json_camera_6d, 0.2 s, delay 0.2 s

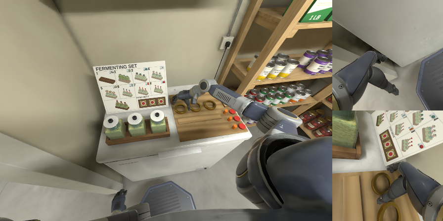R 100 -31 767, 0 62 78, -87 -39 30, 96, tips 15 -9 124, 24 103 125, 6 102 125, -10 40 66, -22 39 60. L -264 596 756, 0 62 79, 24 76 -60, 96, tips 15 12 123, 21 -106 124, 4 -106 125, -13 -107 122, -28 -104 102. Base. Head -14 52. Camera 1483, 0 -62 -79
{"right": {"position": [0.100, -0.031, 0.767], "rotation": [-0.493, 0.682, -0.541, -0.870, -0.388, 0.303], "gripper": 0.096, "thumb": [0.015, -0.009, 0.124], "index": [0.024, 0.103, 0.125], "middle": [0.006, 0.102, 0.125], "ring": [-0.010, 0.040, 0.066], "little": [-0.022, 0.039, 0.060]}, "left": {"position": [-0.264, 0.596, 0.756], "rotation": [0.971, -0.187, 0.151, 0.240, 0.763, -0.600], "gripper": 0.096, "thumb": [0.015, 0.012, 0.123], "index": [0.021, -0.106, 0.124], "middle": [0.004, -0.106, 0.125], "ring": [-0.013, -0.107, 0.122], "little": [-0.028, -0.104, 0.102]}, "base": [0.000, 0.000, 0.000], "head": [-0.250, 0.901]}

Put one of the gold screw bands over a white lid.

{"right": {"position": [0.099, -0.017, 0.787], "rotation": [-0.485, 0.687, -0.541, -0.874, -0.378, 0.305], "gripper": 0.076, "thumb": [0.015, 0.004, 0.124], "index": [0.024, 0.091, 0.125], "middle": [0.006, 0.090, 0.125], "ring": [-0.010, 0.040, 0.065], "little": [-0.021, 0.039, 0.060]}, "left": {"position": [-0.264, 0.596, 0.756], "rotation": [0.971, -0.188, 0.150, 0.240, 0.763, -0.600], "gripper": 0.096, "thumb": [0.015, 0.012, 0.123], "index": [0.021, -0.106, 0.124], "middle": [0.004, -0.106, 0.125], "ring": [-0.013, -0.107, 0.122], "little": [-0.028, -0.104, 0.102]}, "base": [0.000, 0.000, 0.000], "head": [-0.248, 0.900]}
